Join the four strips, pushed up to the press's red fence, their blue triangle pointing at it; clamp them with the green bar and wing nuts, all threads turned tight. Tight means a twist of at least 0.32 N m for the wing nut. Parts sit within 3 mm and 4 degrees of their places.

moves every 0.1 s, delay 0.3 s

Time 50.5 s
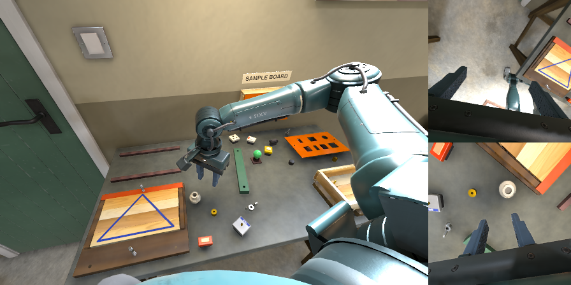C539 R499608336497600502411497546042e570534335 L374560283501600500588499547110e381502208 E472539

R543506527500479499500e529502484
R540510525500481498500
R527517518500487498500
R514522509500493499500
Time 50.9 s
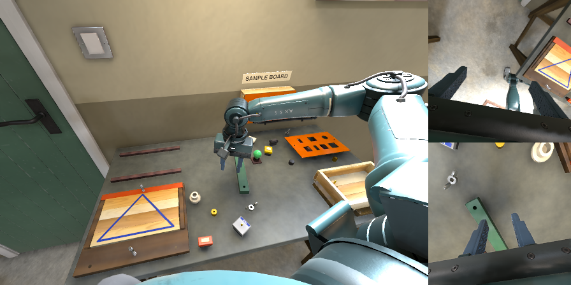C539 R518609348499600500402499518042e587536328 L374560283501600500588499547110e381502208 E472539

R505515504
R501505501501499500500
hold
hold
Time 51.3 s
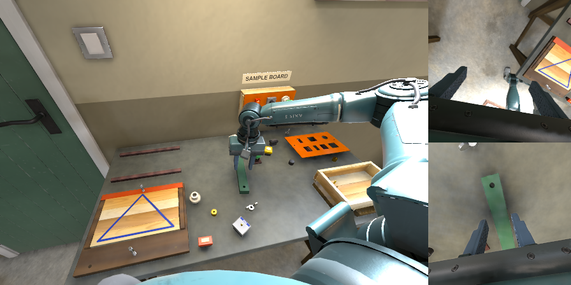C539 R528616355501600499400501501042e593538325 L374560283501600500588499547110e381502208 E472539

R499508500
R499517500
R500521500
R500520500
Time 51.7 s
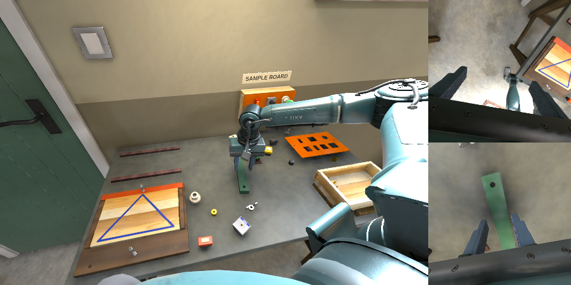C539 R529617355501600500400501500042e593539325 L374560283501600500588499547110e381502208 E472539

R499515500
R500509500
R500504500
hold
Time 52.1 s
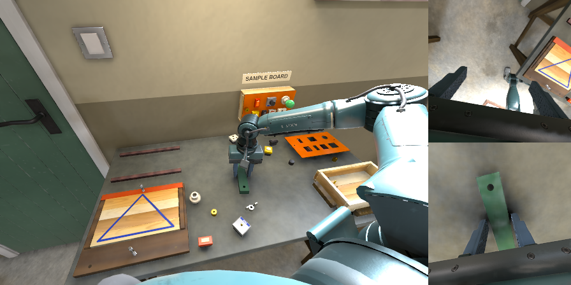C539 R528626355501600500400501500042e591541326 L374560283501600500588499547110e381502208 E472539

hold
R500500500500500500460
R500500500500500500460
R500500500500500500464
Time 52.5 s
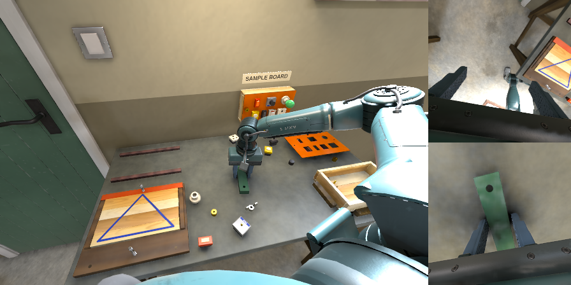C539 R528627355501600500400501500042e590542327 L374560283501600500588499547110e381502208 E472539

hold
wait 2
R500487500
R499473500
R494461497
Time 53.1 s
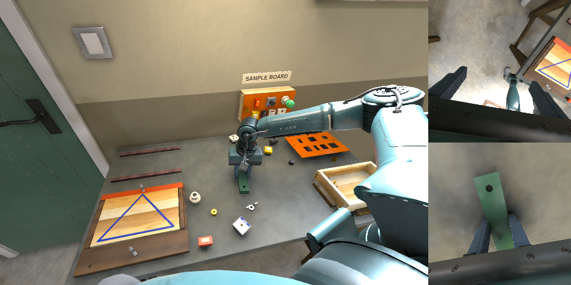C539 R528627355501600500400501500032e590542327 L374560283501600500588499547110e381502208 E472539

R487457491500499500500e498483500
R473467483500498500500e487484507
R460482475500497500500
R454493470499497499500
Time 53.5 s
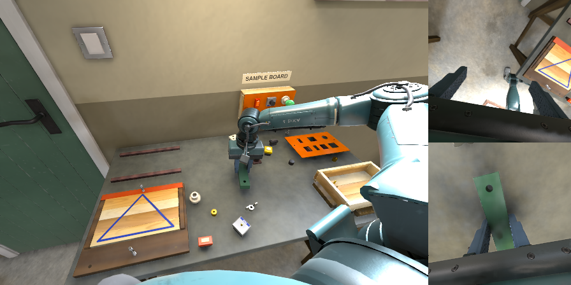C539 R528620355500600500400500501032e592539325 L374560283501600500588499547110e381502208 E472539

R453497469499497500500
R453499470500497501500
R453499470500496501500
R453499470500496500500e451495512
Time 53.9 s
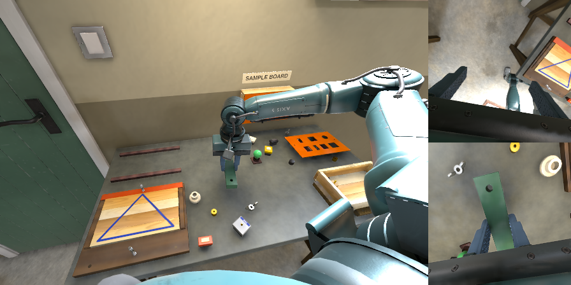C539 R514607347501600500400501497032e582534330 L374560283501600500588499547110e381502208 E472539

R452500470500497500500e449496509
R452500470500497500500e448498505
R453500470500497501500e449500501
R453500470500497501500e448500497
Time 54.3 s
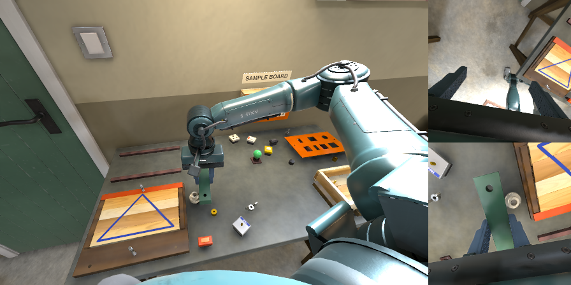C539 R491607332501600500400501491032e563533337 L374560283501600500588500547110e381502208 E472539

R453500470500497500500
R453500470500496500500
R455501471500496501500
R462504475
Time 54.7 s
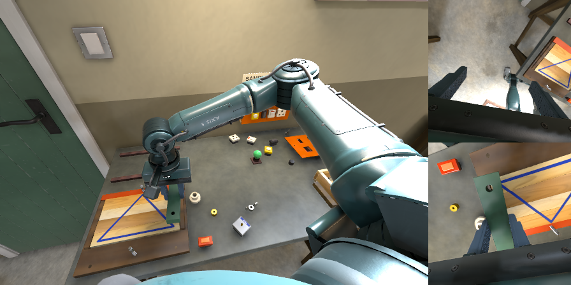C539 R473607320501600500401501488032e539533338 L374560282501600500588500547110e381502208 E472539

R471505482500498501500
R485503490
hold
hold
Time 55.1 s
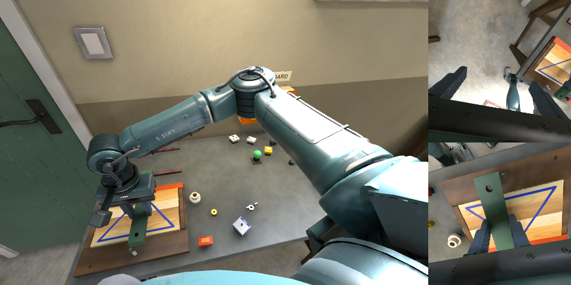C539 R451608307501600500402501483032e518535332 L374560283501600500588500547110e381502208 E472539

R500500501
hold
hold
R500504500501500500500
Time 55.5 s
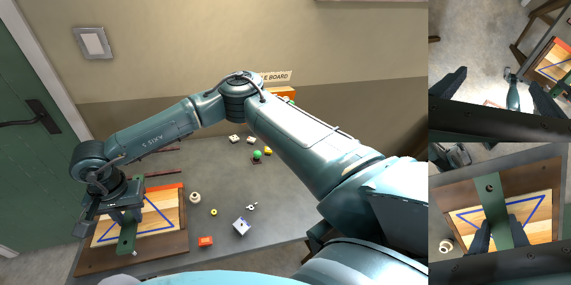C539 R447609304500600499402500481032e514536331 L374560283501600500588500547110e381502208 E472539

R500509500
R500509500
R500506501
R500505500
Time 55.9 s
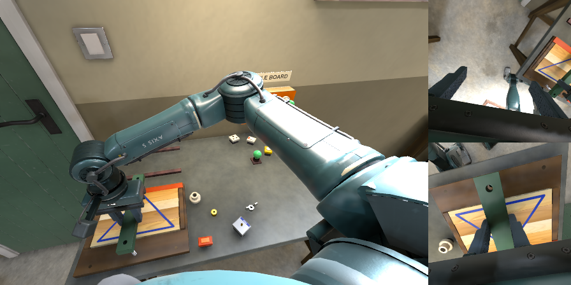C539 R447610304500600500402500481032e514536331 L374560283501600500588499547110e381502208 E472539

R500505500
R500504500
hold
hold
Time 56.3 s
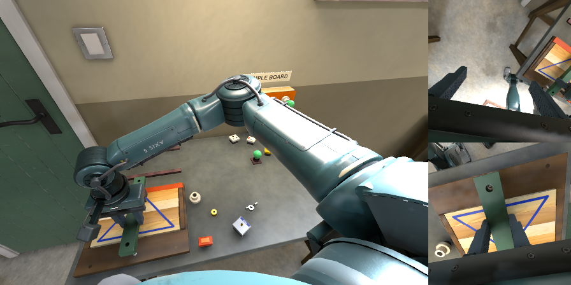C539 R447613304500600500402500481032e514538330 L374560283501600500588499547110e381502208 E472539

hold
R500507500
R500514500
R500515500
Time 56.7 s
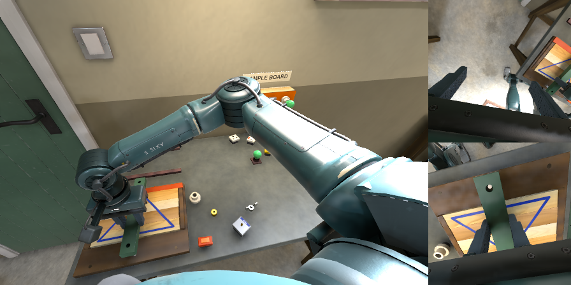C539 R447614304500600500402500481032e514539330 L374560283501600500588499547110e381502208 E472539

R500512500
R500508500
R500505500500500500521
hold
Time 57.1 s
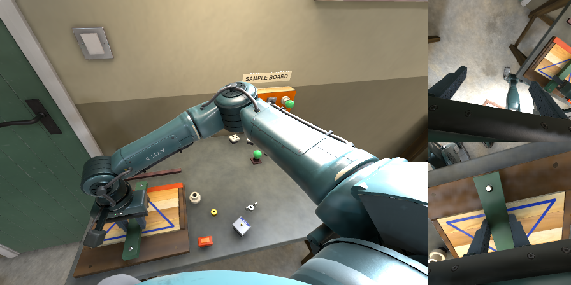C539 R447620304500600500402500481032e513541330 L374560283501600500588499547110e381502208 E472539

hold
hold
hold
hold
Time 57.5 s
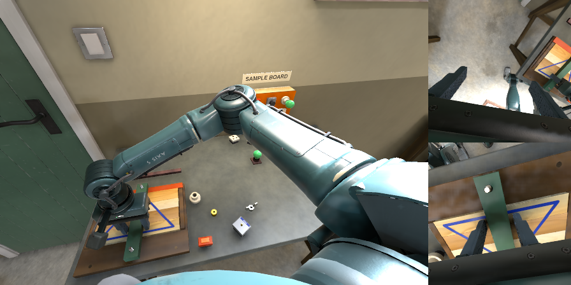C539 R447622304500600500402500481052e513543330 L374560283501600500588499547110e381502208 E472539

R501488500500501500476
R505475501500503500500
R521471505500510500500
R539476509500518500500e537478514
R550484512500523500500
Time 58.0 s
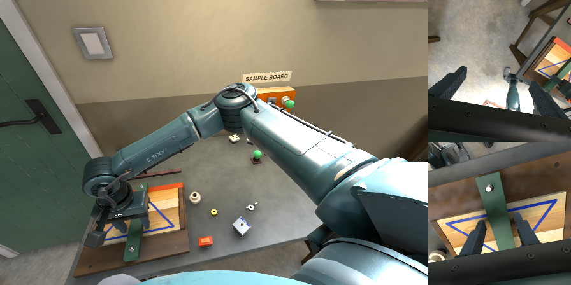C539 R447618304500600500402500482045e513542330 L374560283501600500588499547110e381502208 E472539

R554491512500524500500
R555497512500525499500
R555499512499526499500
R556500513499526500500
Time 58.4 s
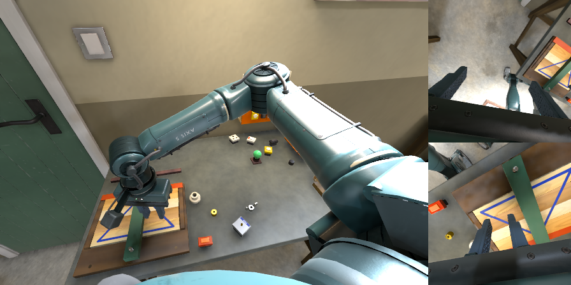C539 R461609308500600501400500505029e528533335 L374560283501600500588499547110e381502208 E472539

R556500513500526500500
R555501512500525499500e561498491
R555501512500525499500
R555501513500525499500
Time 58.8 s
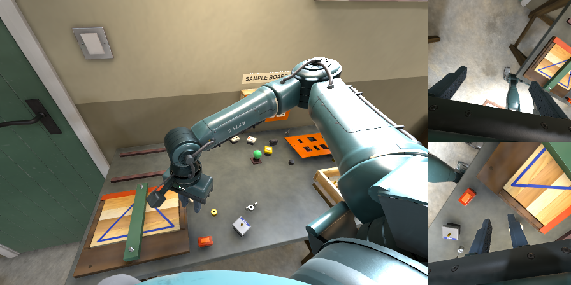C539 R489608313499600500411499546029e553532338 L374560283501600500588499547110e381502208 E472539

R555502513500525499500
R554506512500525499500
R551510511500524499500
R536518508500517500500
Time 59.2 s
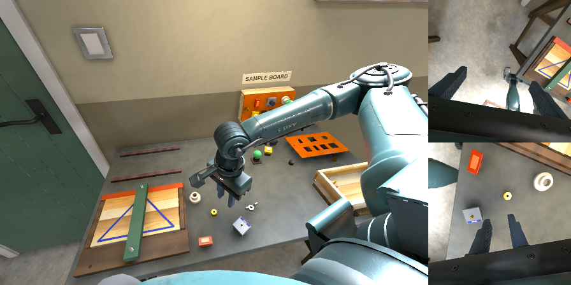C539 R513609319500600500435500576029e581533331 L374560283501600500588499547110e381502208 E472539

R519523505500509500500
R507516502
hold
hold
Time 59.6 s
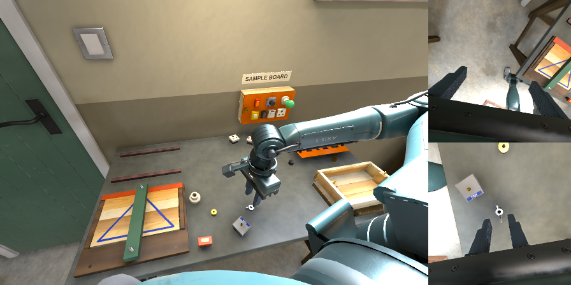C539 R531615322500600500460500592029e602539317 L374560283501600500588499547110e380502208 E472539

hold
R498506500500498500500
R496512499500497500500
R497520499
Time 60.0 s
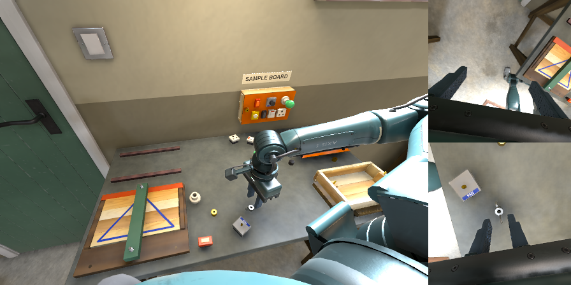C539 R532617323500600500462500592029e603541316 L374560283501600500588499547110e381502208 E472539

R499524499500499500500
R500519499
R500510500
R500504500
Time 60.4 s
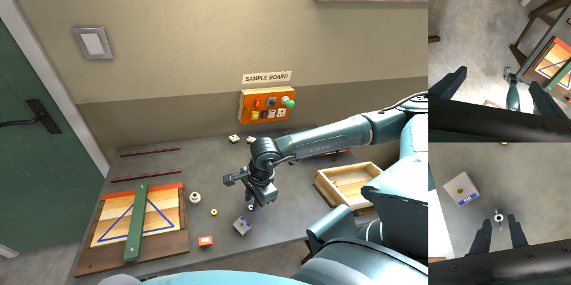C539 R531624322501600500459500591029e601542318 L374560283501600500588499547110e381502208 E472539

hold
hold
R500500500500500500471
hold
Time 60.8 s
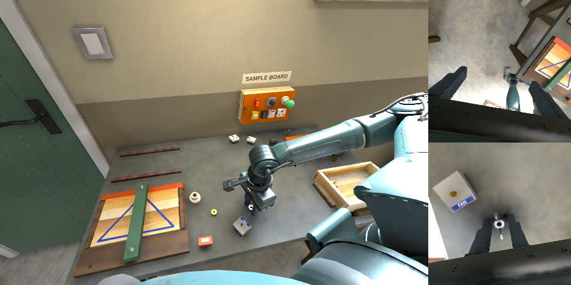C539 R531628322501600500459500591029e600543319 L374560283501600500588499547110e381502208 E472539

hold
hold
hold
hold
R500488500
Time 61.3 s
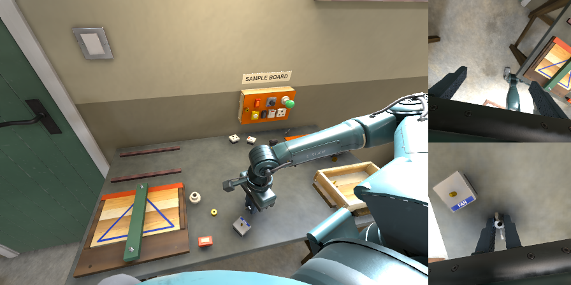C539 R531628322501600500459500591016e600543319 L374560283501600500588499547110e381502208 E472539

R500475500
R496464499
R490459496500501500500
R475468490500502500500
R460481484500503499500
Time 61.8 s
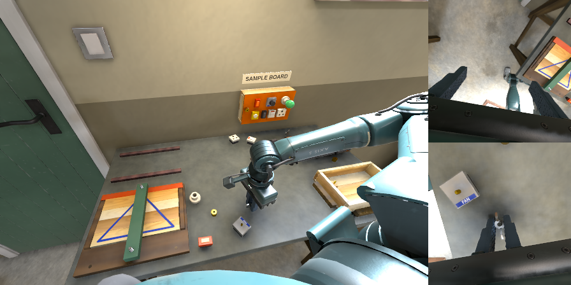C539 R531623322500600500459500591016e601542318 L374560283501600500588499547110e381502208 E472539

R453491481500504499500
R451496480500504500500e442490532
R451498479500504501500e440491526
R451499480500504501500e440495520
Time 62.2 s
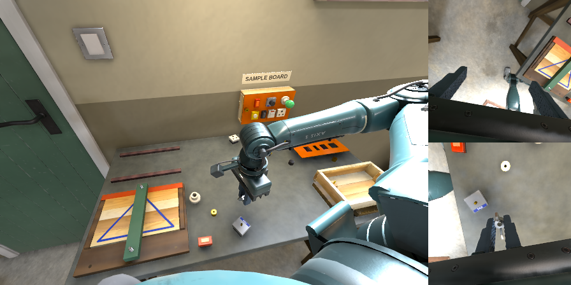C539 R521609318501600500461500592016e593538325 L374560283501600500588500547110e380502208 E472539

R452500480500504501500e439499513
R452500480500504501500e441501508
R451500480500504500500e440501503
R451500481500504500500e442501498
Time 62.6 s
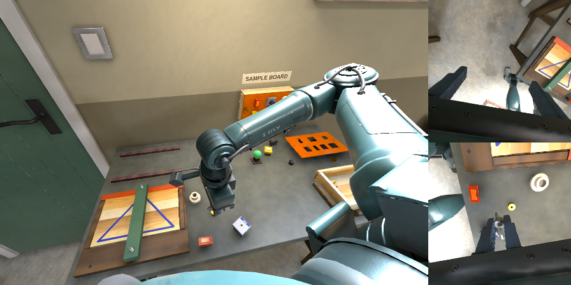C539 R499608310501600501467500594016e566535336 L374560283501600500588500547110e381502208 E472539

R452500481500504501500e447503494
R452500480500504501500e449504490
R452501480500504501500e450503486
R454502481500503501500
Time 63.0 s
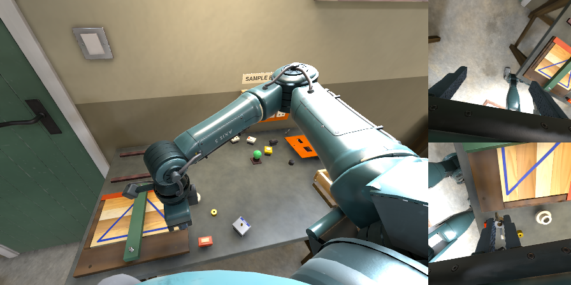C539 R481608302501600501472500596016e540535338 L374560283501600500588500547110e381502208 E472539

R462504485500503500500
R472505489
R484503494500501501500
hold
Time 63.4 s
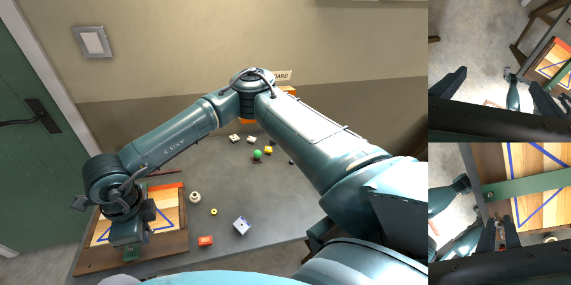C539 R457608293500600501479499598016e518536332 L374560283501600500588499547110e381502208 E472539

hold
hold
hold
hold
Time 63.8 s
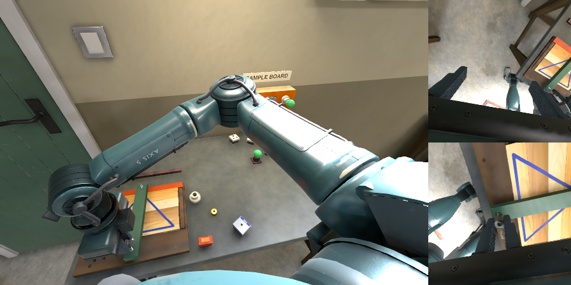C539 R449609290500600501481499598016e511537329 L374560283501600500588499547110e381502208 E472539

R501505500
R501509500
R501509500
R500506500
R500505500
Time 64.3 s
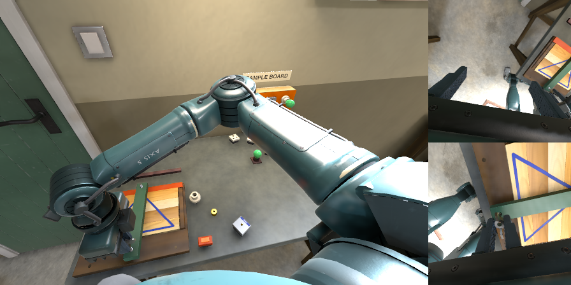C539 R449609290500600501481499598016e511538329 L374560283501600500588499547110e381502208 E472539

R500505500
R500506500
R500506500
R500506500
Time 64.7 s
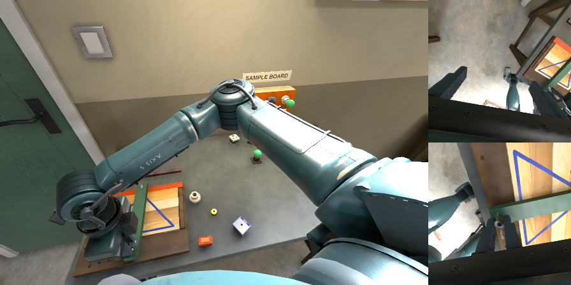C539 R450613290500600501481499598016e510540329 L374560283501600500588499547110e381502208 E472539

R500505500
hold
hold
R500503501500500500540
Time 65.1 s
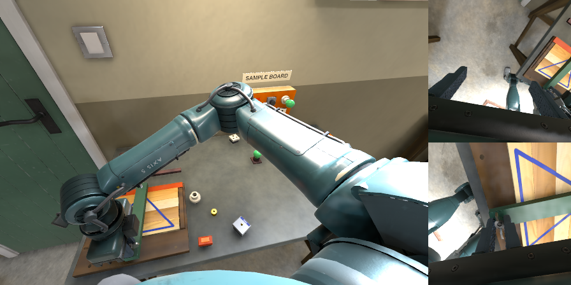C539 R450615290500600500481500598016e510541329 L374560283501600500588499547110e381502208 E472539

R500503501500500500540
R500502500500500500538
hold
hold
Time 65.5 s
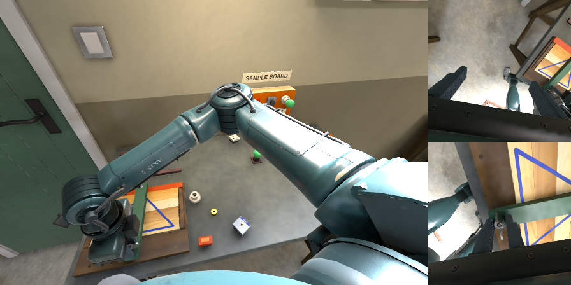C539 R450616290500600500481500598026e510541329 L374560283501600500588499547110e381502208 E472539

R500499500
hold
hold
R502500499
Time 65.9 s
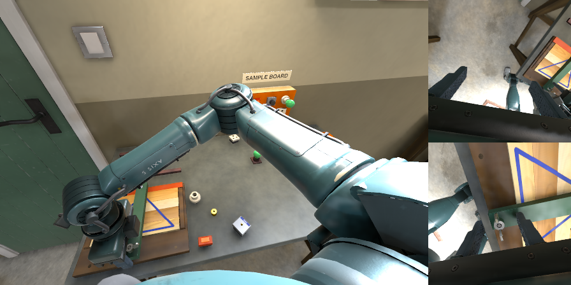C539 R450616290500600500481500598060e510542329 L374560283501600500588499547110e381502208 E472539

R510498493500504500500
R518496486500509500500
R517496481500511500500
R511499479500510500500
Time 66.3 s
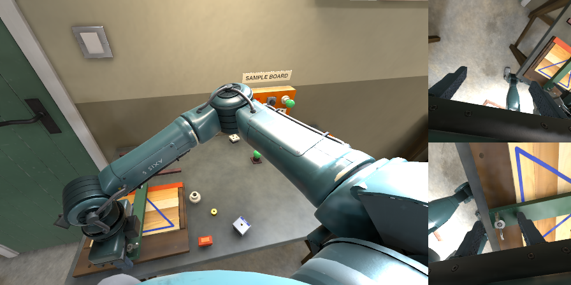C539 R450616289500600500481500598060e510541329 L374560283501600500588499547110e381502208 E472539

R499501478500510500500
R489501478499511499500
R480500483499511499500
R475500492500510500500
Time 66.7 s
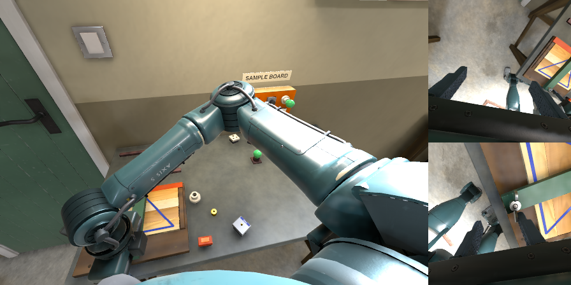C539 R456615281500600501497499600060e511540329 L374560283501600500588499547110e381502208 E472539

R474500502500510501500
R476500510500510501500
R482500518500510500500
R491500523500510500500
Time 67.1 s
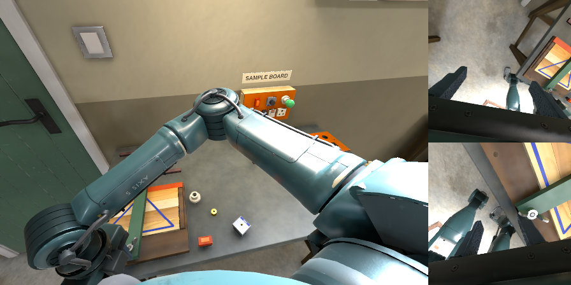C539 R448615276501600501513499599060e503542324 L374560283501600500588500547110e381502208 E472539

R503500522500510500500
R512501518500510500500
R518501510501510500500
R520501502501511500500
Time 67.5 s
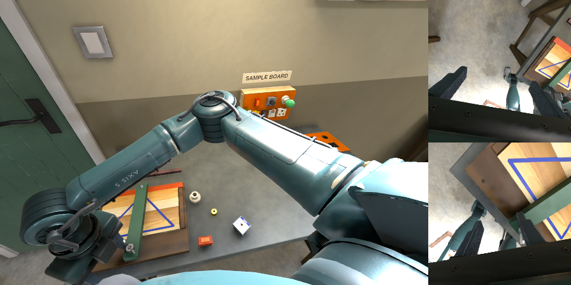C539 R442615284501600500529500596060e502543323 L374560283501600500588499547110e381502208 E472539

R518500492500511500500
R514500485500510500500
R505500480500510499500
R494500478500511499500
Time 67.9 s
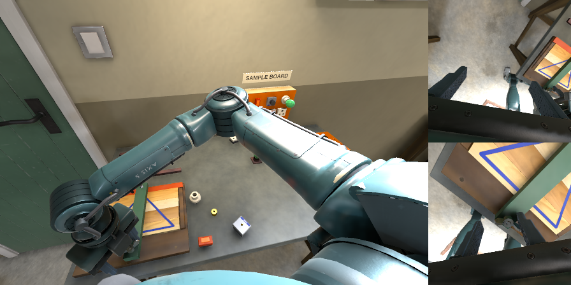C539 R449615286500600500544500590060e508542327 L374560283501600500588499547110e381502208 E472539

R483501484500511500500
R476500492500510500500
R475500503500510500500
R477500512500510501500
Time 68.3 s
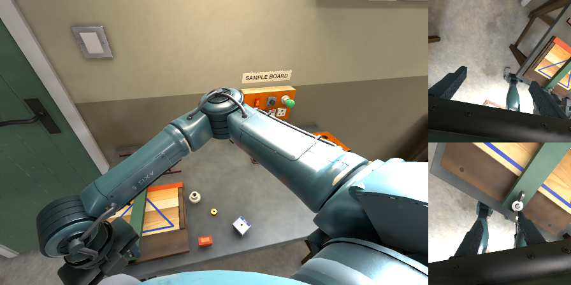C539 R449615278501600500557499582060e505543326 L374560283501600500588499547110e381502208 E472539

R483500520500510501500
R489500524500510501500
R500500525500511500500
R510501522500511500500
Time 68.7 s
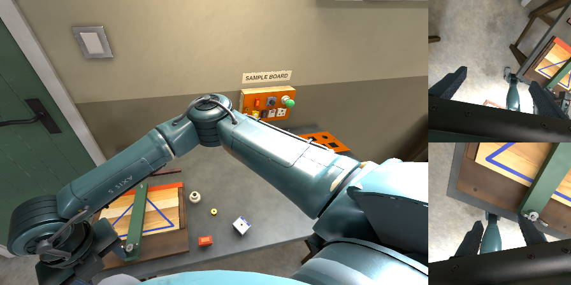C539 R439615281501600500569499572060e500544321 L374560283501600500588500547110e381502208 E472539

R518501513500510500500
R522500504501510500500
R519500494501510500500
R514500487500510499500
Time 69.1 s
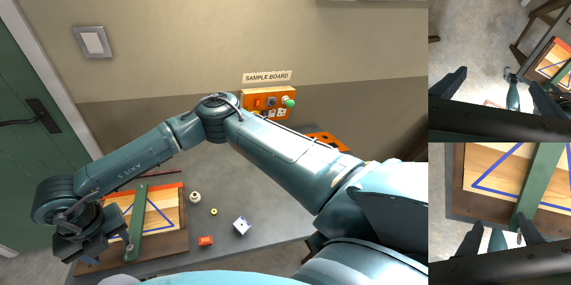C539 R440616290500600500580500560060e504544324 L374560283501600500588499547110e381502208 E472539

R507501481500510499500
R498501479500510500500
R488500482500510500500
R480500490500511500500
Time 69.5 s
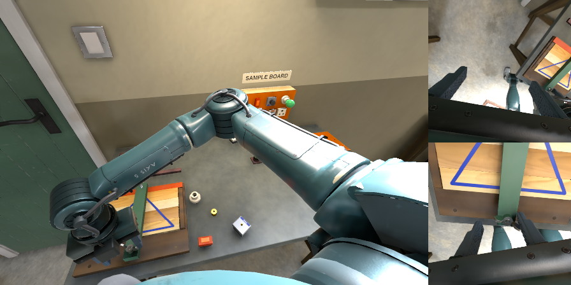C539 R447615287500600500589500546060e508543327 L374560283501600500588499547110e381502208 E472539

R477500501499511500500
R477500511499510500500
R483500520500510500500
R491500524500510501500
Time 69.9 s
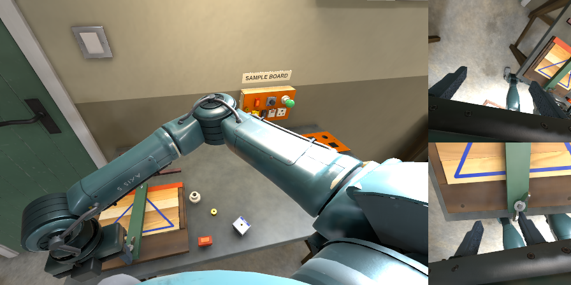C539 R442616281501600501595499532060e502544323 L374560283501600500588500547110e381502208 E472539

R500500527500511501500
R509500526501511500500e515496511
R517500517501510500500e517493512
R522501507500510500500
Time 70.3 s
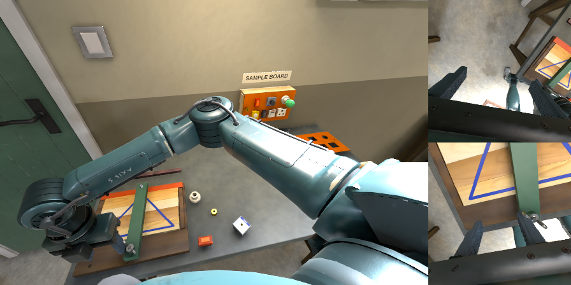C539 R436616289501600500599499517060e501545322 L374560283501600500588499547110e381502208 E472539

R522501496500510500500
R517501488500510500500
R508500482500510499500
R500500480500510499500
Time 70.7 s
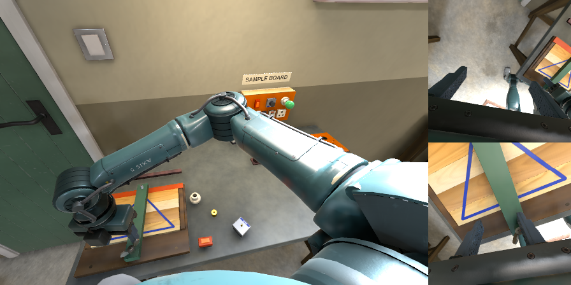C539 R442617295500600500600500502060e508545327 L374561283501600500588499547110e381503208 E472539

R491500481500510500500
R484500485500511500500
R479500496499511500500
R479500508499510500500
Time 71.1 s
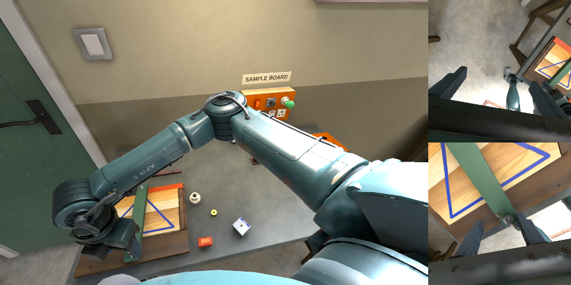C539 R445617288501600501599500485060e508545327 L374561283501600500588499547110e381503208 E472539

R484500519500510501500
R491500524501510501500
R497500517500506500500
R500500507500502500500
